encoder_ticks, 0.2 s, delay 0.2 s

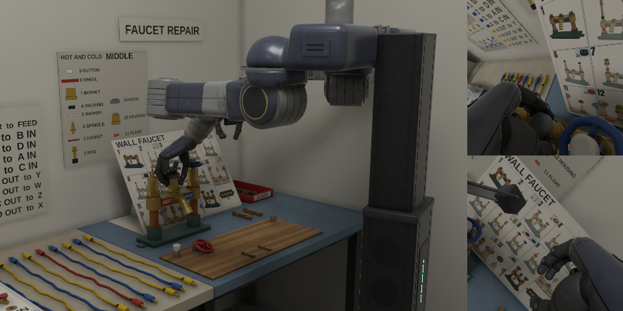R joints 76 96 -88 109 75 -59 37, 491 -305 1091, 0 0 -100, 100 4 0, 30, tips 15 24 124, 24 69 125, 7 69 125, -10 40 66, -22 39 60. L joints -14 86 -100 60 57 -92 111, 542 -82 986, 0 0 -100, -83 -56 0, 22, tips 15 -28 124, 24 -65 126, 6 -66 125, -10 -40 65, -21 -39 59. Torso joints 648. Base. Camera -394 1159 1380, 50 -84 -20, -86 -51 0
2909,3145,1051,3286,2907,1379,2469,30,15,24,124,24,69,125,7,69,125,-10,40,66,-22,39,60,1890,3027,907,2732,2693,1000,3314,22,15,-28,124,24,-65,126,6,-66,125,-10,-40,65,-21,-39,59,648,0,0,2048

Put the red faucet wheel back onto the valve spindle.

2910,3141,1046,3287,2901,1382,2470,30,15,24,124,24,68,125,7,69,125,-10,40,65,-21,40,59,2099,3049,869,2952,2662,1360,2878,7,17,-51,117,22,-51,122,6,-56,122,-10,-40,61,-20,-40,55,651,0,0,2048
